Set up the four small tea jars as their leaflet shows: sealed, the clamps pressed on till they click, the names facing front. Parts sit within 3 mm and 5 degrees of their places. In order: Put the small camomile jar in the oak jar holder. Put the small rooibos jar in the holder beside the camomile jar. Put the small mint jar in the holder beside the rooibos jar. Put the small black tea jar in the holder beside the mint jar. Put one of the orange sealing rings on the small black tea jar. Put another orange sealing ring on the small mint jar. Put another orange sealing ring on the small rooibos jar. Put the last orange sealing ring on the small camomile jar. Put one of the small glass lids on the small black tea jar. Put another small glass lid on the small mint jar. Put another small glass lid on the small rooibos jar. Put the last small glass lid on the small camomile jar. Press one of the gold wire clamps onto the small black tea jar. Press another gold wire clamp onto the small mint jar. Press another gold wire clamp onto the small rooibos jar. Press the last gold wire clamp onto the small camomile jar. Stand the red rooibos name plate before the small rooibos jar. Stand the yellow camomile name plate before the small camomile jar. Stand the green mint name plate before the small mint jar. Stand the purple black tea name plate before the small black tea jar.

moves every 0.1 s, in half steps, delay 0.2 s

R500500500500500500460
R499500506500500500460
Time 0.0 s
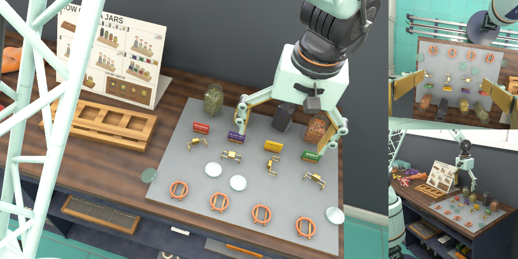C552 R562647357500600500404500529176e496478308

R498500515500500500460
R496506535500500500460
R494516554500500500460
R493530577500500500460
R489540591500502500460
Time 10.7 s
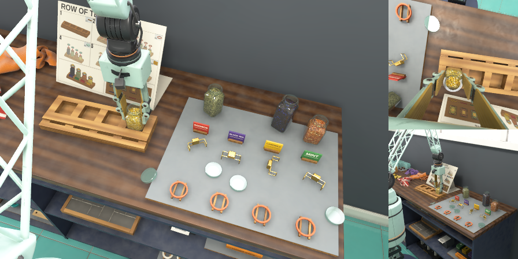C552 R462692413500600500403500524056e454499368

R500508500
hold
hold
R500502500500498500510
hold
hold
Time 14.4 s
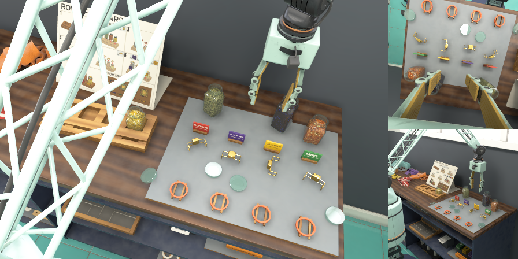C552 R574663407499600500403498525084e514503343

R616496495499502497500
R614504494
R604520495
R585534496
R559546497
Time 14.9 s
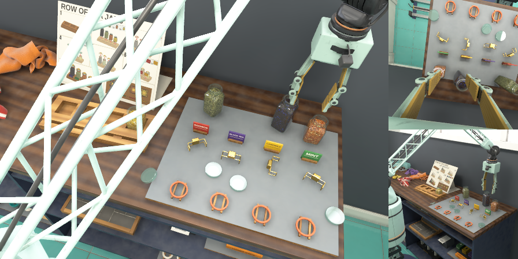C552 R603662406498600500404498526084e531515342

R532550500
R512542503
R502530501
R500516500
hold
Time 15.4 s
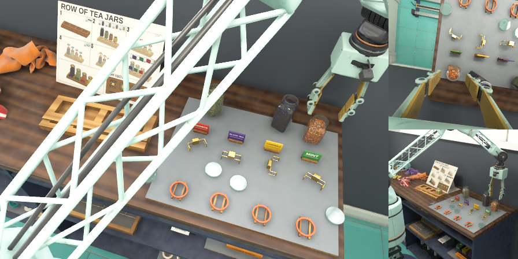C552 R614673405499600500404499526084e538524344

R499500502501500498500
hold
hold
hold
R499510502
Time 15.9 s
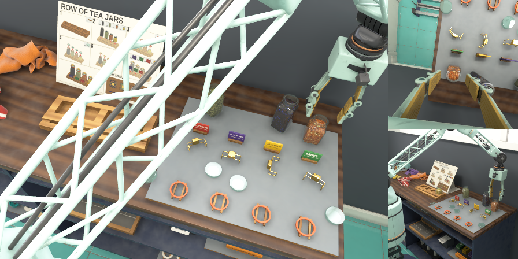C552 R614674405500600500404500526084e538523344

R498522503500502500500
R498542503500504500500
R499554502500504500500
R500560500
R500556500
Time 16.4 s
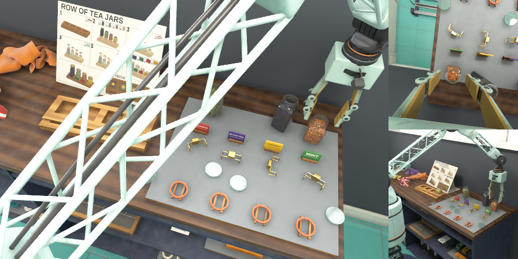C552 R614681406500600500404500528084e540527347

R500538500
R500524500
R500512500
hold
hold
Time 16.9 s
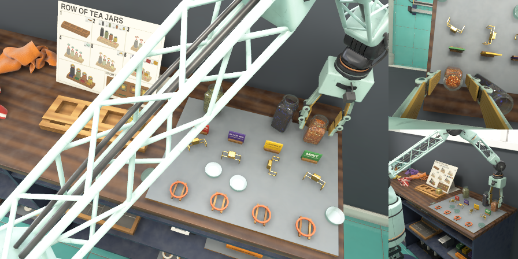C552 R614691406500600500404500528084e542532349

R500498500500500500466
hold
hold
hold
hold
hold
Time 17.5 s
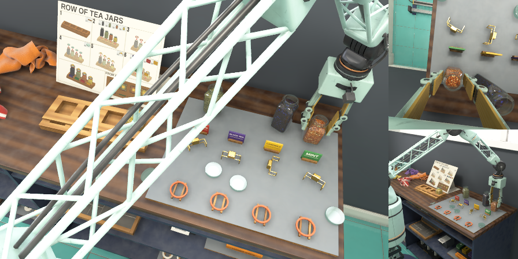C552 R614691406500600500404500528057e542532349

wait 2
R500490500501500498490
R498474499
R494448494
R485428489
R468420475
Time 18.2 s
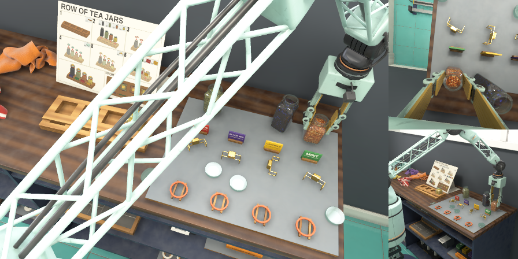C552 R614687406501600501404500528057e540528347

R449424461
R426444448
R412462440
R402480437
R399488439
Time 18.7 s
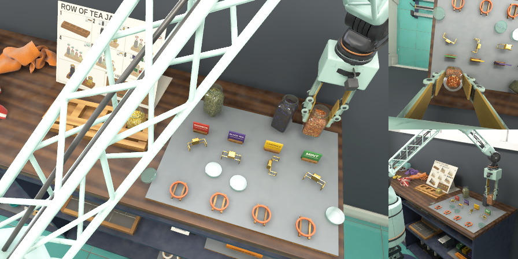C552 R601670397502600502404501529056e527509337

R396492445
R396494447
R394494451496498507500
R391494456
R388494463497498505500
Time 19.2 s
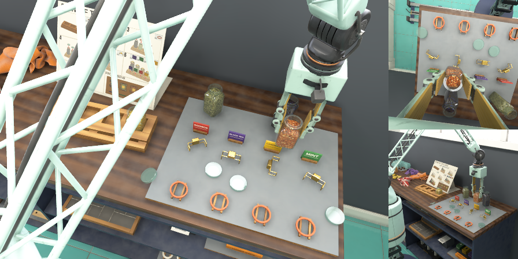C552 R575668382502600502404502528056e512494329

R386492469
R386492474
R385492480
R385492487497498505500
R385492496
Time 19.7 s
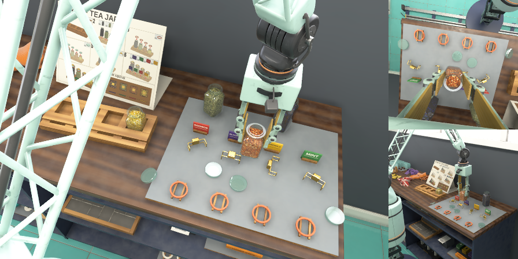C552 R546666373502600501404502527056e495483324

R383494502
R384494509
R384492516500498504500
R387492525
R387492532
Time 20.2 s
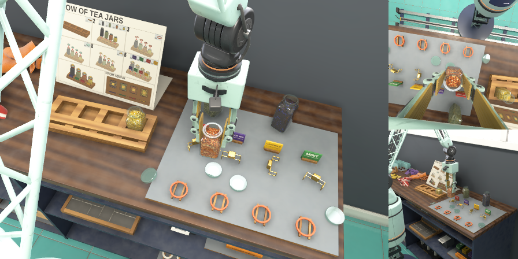C552 R516664373502600500404502527056e478477324

R388494537
R391492546
R394492552501498505500
R397494558
R400494562
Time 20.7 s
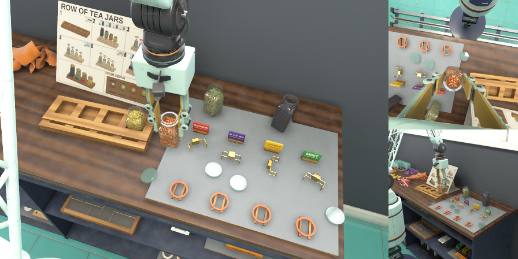C552 R488662382503600500403503526056e461475328

R402494566
R403494569501498505500
R406496575
R408498579
R414510577
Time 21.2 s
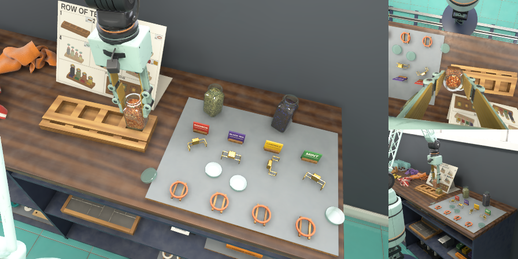C552 R460660400502600499403503525056e448478336

R422528575
R438552564
R456568548
R474570529
R488560514
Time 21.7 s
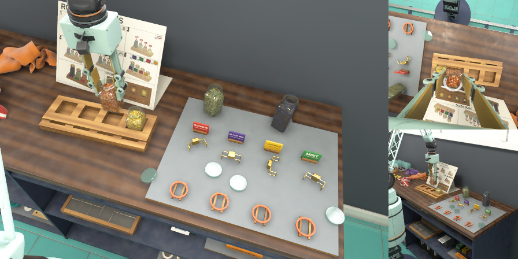C552 R443667416502600498403502524056e439486353

R497544505
R501532503
R500516500
hold
R500498500
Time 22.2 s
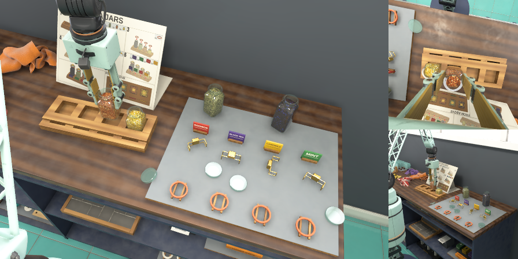C552 R441680418500600500403500524056e439492361

hold
hold
hold
R500506500
R500514500
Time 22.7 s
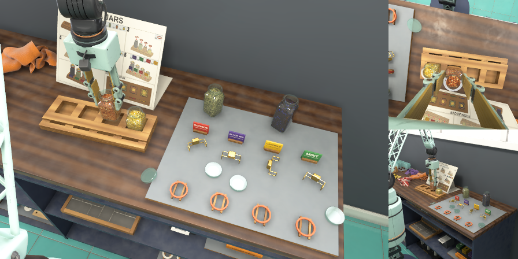C552 R441680419500600500403500524056e439492361

R499524502
R500528500
R500530500
R500526500
R500522500
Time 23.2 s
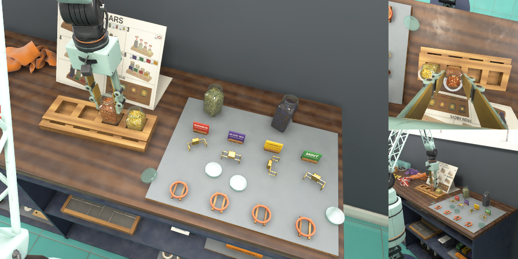C552 R441687419500600500403500524056e439496366

R500518500
hold
hold
hold
R500502500500498500510
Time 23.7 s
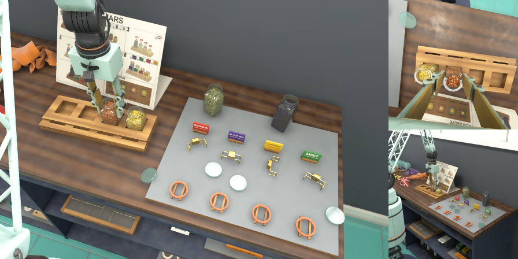C552 R441690419500600500403500524056e439498369

hold
R500502500500500500500
hold
hold
hold
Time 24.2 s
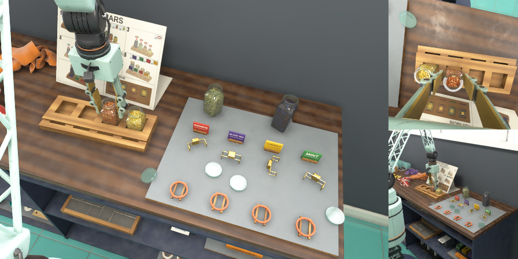C552 R441690419500600500403500524067e439499369

R500488500
R500474500
R500448500
R500434500
R507432500
R520444502500500500517
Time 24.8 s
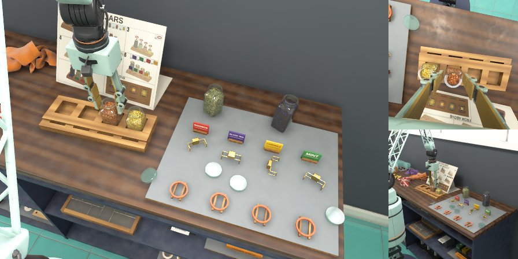C552 R441679419500600501403500524067e439493362

R550462510499504502500
R577474514497510501500
R599484520497516501500
R609490519498522499500
R618492520501526498500
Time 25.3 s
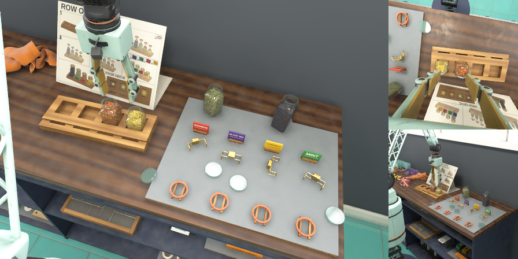C552 R455671421499600500405499530084e448489355

R617494521502528497500
R617492521500530496500
R617492521500530496500
R617492521499528497500
R618492520500528496500
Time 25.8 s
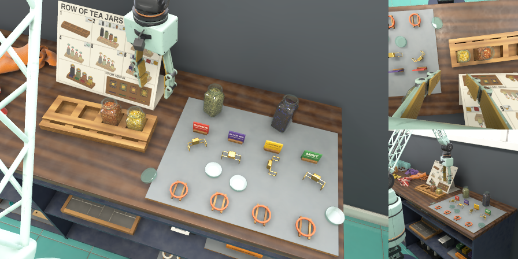C552 R485669427498600500415499553084e465492356

R617492521500528496500
R615494520500528496500
R611494520500522496500
R605496519500516496500
R584500514
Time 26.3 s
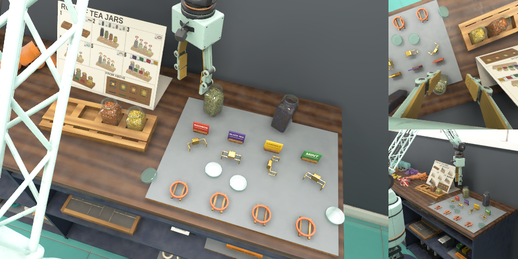C552 R515666432498600500430499571084e481497358

R561508510
R532516505
R511522504
R501516503502502497500
hold
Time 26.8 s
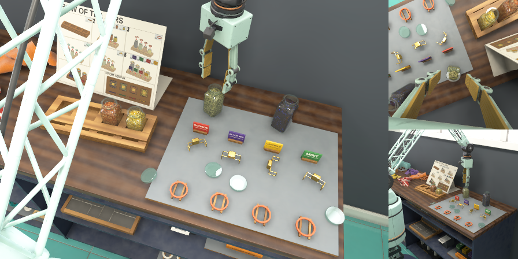C552 R529669434499600500432499573084e489502360

R498498499501500498500
hold
hold
hold
R501510503
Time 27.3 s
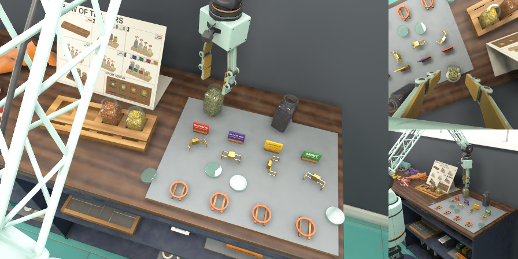C552 R529669434500600500433500574084e489502360

R500522504
R500542504500498500500
R500556500
R500560500
R500554500
R498538499
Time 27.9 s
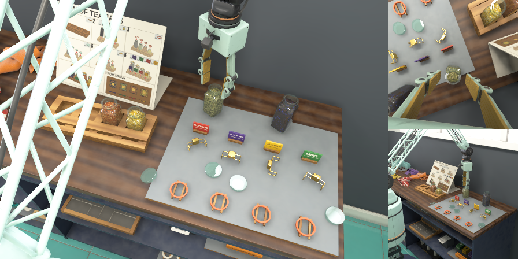C552 R529680435500600500432500573084e492508365

R498524499
R498510499
hold
hold
R500498500500500500466
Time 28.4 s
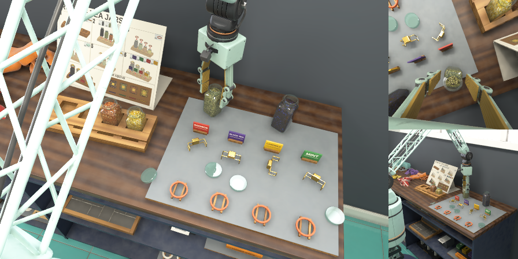C552 R528686435500600500432500573084e493511368

hold
hold
hold
hold
hold
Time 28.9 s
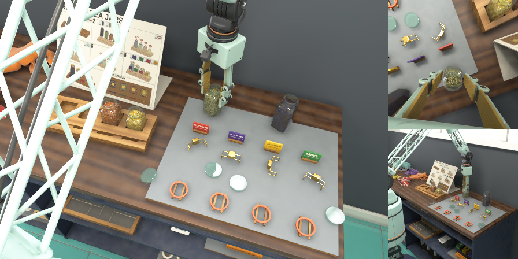C552 R529686435500600500432500573058e493511368

hold
hold
R500492500500500500490
R495480497
R477468491
R454462483500498500500
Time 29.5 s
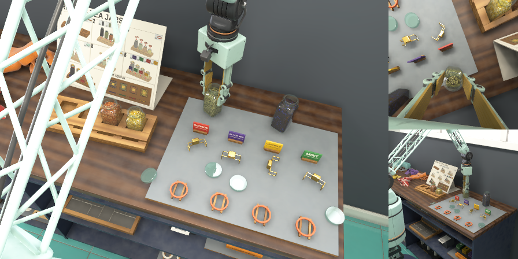C552 R528684434500600500432500573056e492510367

R431454476498496499500
R413450471498492499500
R401448471497490501500
R400448473498486503500
R401448475498484503500
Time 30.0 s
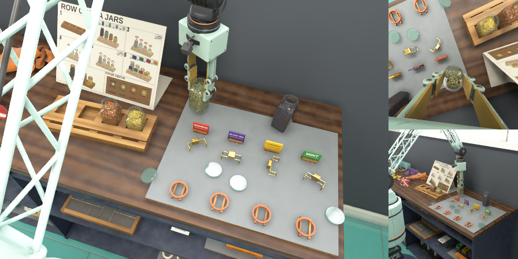C552 R510673429502600501428500570056e479497359

R400448477498484503500
R398448481498484503500
R399448483496482502500
R400448486497482505500
R398450489497482505500
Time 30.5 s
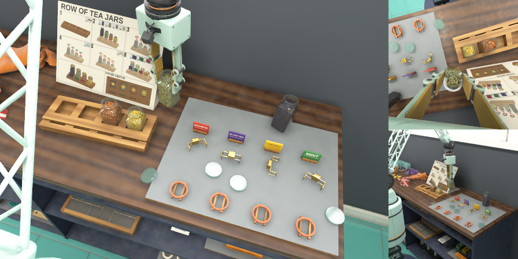C552 R484660423502600501419501559056e461486348

R397450491498482503500
R393454494498482503500
R392458495498484503500
R390466499498484503500
R389476505500482504500
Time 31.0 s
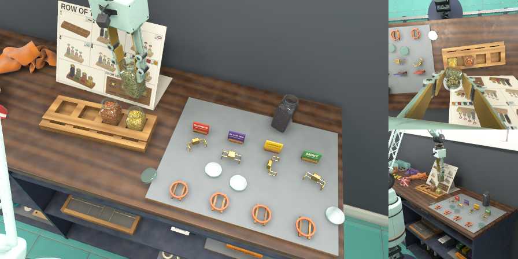C552 R457648421502600500411502545056e446479339

R389490508500482504500
R396510509500484504500
R404528510500486504500
R421552510500488504500
R437570510500488504500
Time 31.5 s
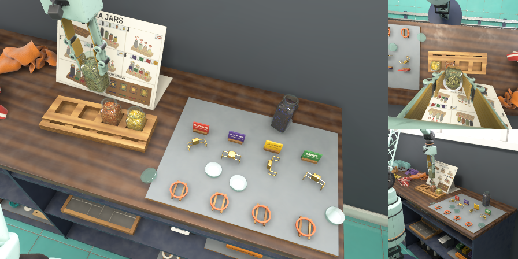C552 R430648422502600500405502532056e433479339

R454588508500490504500
R469594505
R485584503501498503500
R495564501
R499542502
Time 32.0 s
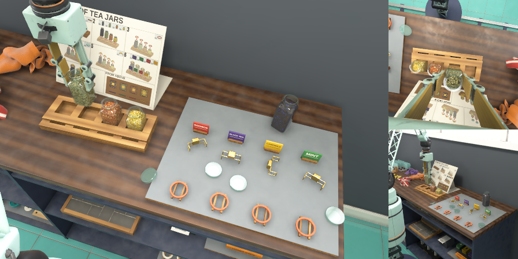C552 R419670424501600499403501525056e427488355

R499528502
R500514500
hold
hold
R500498500
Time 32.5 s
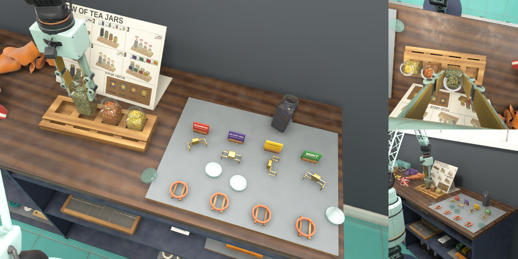C552 R419676424500600500403500525056e426492360

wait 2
R500506500
R500514500
R500524500
R500528500
R500530500
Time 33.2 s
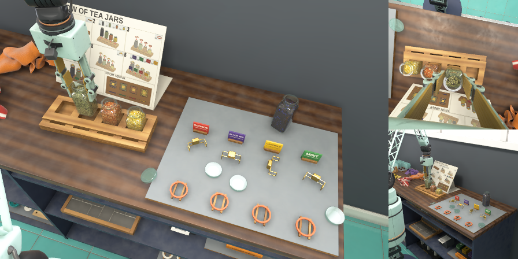C552 R419678424500600500403500525056e426493362

R500528500
R500522500502500501500
R501516498
R501508498
hold
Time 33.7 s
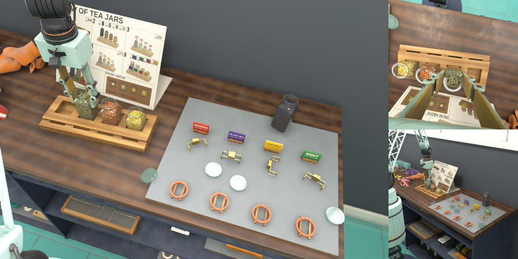C552 R419685424500600500403500525056e426497367

hold
R500502500500500500510
hold
hold
hold
hold
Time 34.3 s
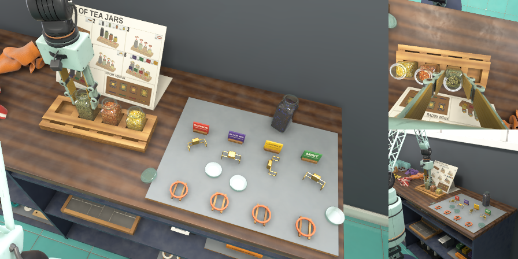C552 R419686424500600500403499525064e426497367

hold
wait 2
R500488500
R500474500
R500450500
R500436500
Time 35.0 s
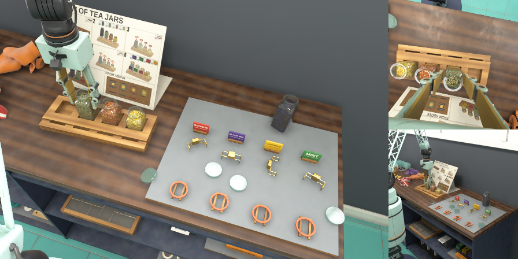C552 R419683424500600500403500525067e426496365

R504432500
R516444500498500499517
R544462500
R571474497
R596486498500502500500
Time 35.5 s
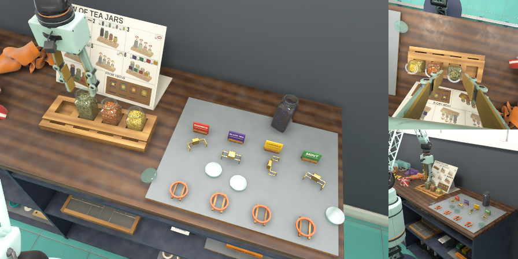C552 R423669424500600500403500525072e429488355

R608494497500506500500
R615496497498508499500
R618496496499510497500
R618496496499510497500
R618494496500510496500
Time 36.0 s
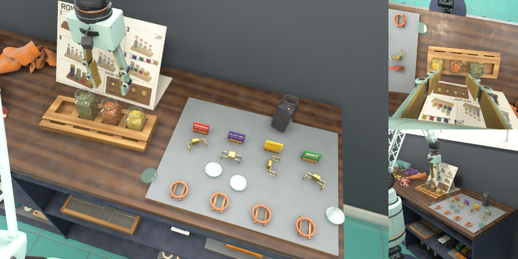C552 R450666423498600500405498530084e445487353

R617496498500512496500
R615496497500512496500
R616496495500512496500
R617496498500512496500
R615496497499512495500
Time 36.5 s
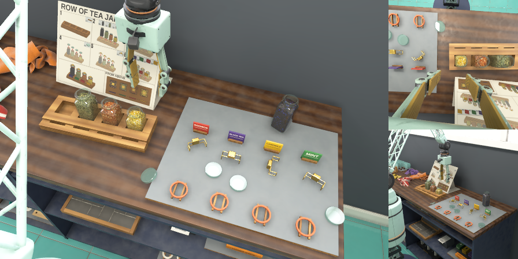C552 R481665422498600501408498539084e462488351

R617498498499512495500
R615498497500512496500
R617496498500512496500
R618496496500510496500
R617496498500510496500
